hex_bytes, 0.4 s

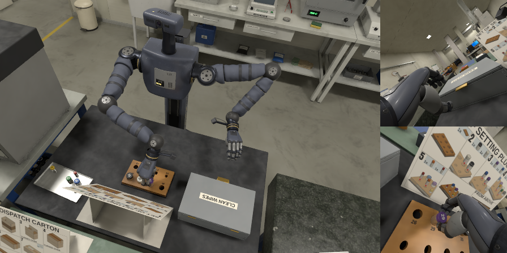R -131 1135 568, 1 100 -1, -44 0 -90, 20, tips 15 29 124, 25 65 125, 7 63 125, -10 43 56, -22 41 51. L 266 1048 673, -4 70 -72, 4 72 69, 50, tips 15 -15 124, 21 -79 126, 4 -79 125, -12 -80 122, -27 -82 110. Base. Camera 2005, 5 77 63, 100 -6 0

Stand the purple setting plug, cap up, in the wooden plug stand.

8037FB83C800800800F328008008008008008008008008008008008008008008008008008008008008007C1800800800800800800800800800800800800800800800800800800
